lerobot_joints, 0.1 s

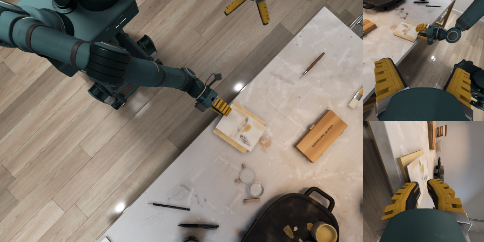R joints -23 79 1 85 24 -58 62, 695 134 43, 95 15 -28, 27 4 96, 17. L joints 30 28 -9 100 50 62 43, 530 366 199, 41 -71 -57, -89 -45 -7, 87. Torso joints 100. Camera 660 -67 977, -6 6 -100, 72 70 0
{"right_j1.pos": -23.3, "right_j2.pos": 79.4, "right_j3.pos": 0.8, "right_j4.pos": 85.0, "right_j5.pos": 23.5, "right_j6.pos": -57.7, "right_j7.pos": 62.0, "right_grip.pos": 19, "left_j1.pos": 30.5, "left_j2.pos": 28.4, "left_j3.pos": -9.4, "left_j4.pos": 99.8, "left_j5.pos": 50.4, "left_j6.pos": 62.4, "left_j7.pos": 42.8, "left_grip.pos": 100, "t1.pos": 99.5}

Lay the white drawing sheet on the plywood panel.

{"right_j1.pos": -23.5, "right_j2.pos": 78.3, "right_j3.pos": 1.1, "right_j4.pos": 88.7, "right_j5.pos": 23.4, "right_j6.pos": -60.3, "right_j7.pos": 62.8, "right_grip.pos": 17, "left_j1.pos": 30.5, "left_j2.pos": 28.4, "left_j3.pos": -9.4, "left_j4.pos": 99.8, "left_j5.pos": 50.4, "left_j6.pos": 62.4, "left_j7.pos": 42.8, "left_grip.pos": 100, "t1.pos": 99.6}
